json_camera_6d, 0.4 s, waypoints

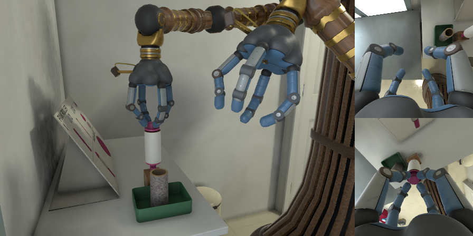R -77 7 703, -1 97 23, 82 -13 56, 29, tips 0 -24 177, 24 0 178, 0 24 177, -24 -1 177. L 134 -17 478, -42 91 -3, -81 -36 47, 78, tips 0 49 179, 48 0 179, 0 -49 178, -49 0 179. Camera 394, 0 -97 -23
{"right": {"position": [-0.077, 0.007, 0.703], "rotation": [-0.575, -0.192, 0.795, 0.818, -0.127, 0.561], "gripper": 0.029, "thumb": [0.000, -0.024, 0.177], "index": [0.024, 0.000, 0.178], "middle": [0.000, 0.024, 0.177], "ring": [-0.024, -0.001, 0.177]}, "left": {"position": [0.134, -0.017, 0.478], "rotation": [-0.411, -0.221, -0.884, -0.808, -0.360, 0.466], "gripper": 0.078, "thumb": [0.000, 0.049, 0.179], "index": [0.048, 0.000, 0.179], "middle": [0.000, -0.049, 0.178], "ring": [-0.049, 0.000, 0.179]}}

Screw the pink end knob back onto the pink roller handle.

{"right": {"position": [-0.077, 0.010, 0.704], "rotation": [-0.797, -0.142, 0.587, 0.604, -0.185, 0.775], "gripper": 0.037, "thumb": [0.000, -0.028, 0.178], "index": [0.029, 0.000, 0.179], "middle": [0.000, 0.028, 0.178], "ring": [-0.029, 0.000, 0.179]}, "left": {"position": [0.134, -0.017, 0.478], "rotation": [-0.411, -0.221, -0.884, -0.808, -0.360, 0.466], "gripper": 0.078, "thumb": [0.000, 0.049, 0.179], "index": [0.049, 0.000, 0.179], "middle": [0.000, -0.049, 0.178], "ring": [-0.049, 0.000, 0.179]}}
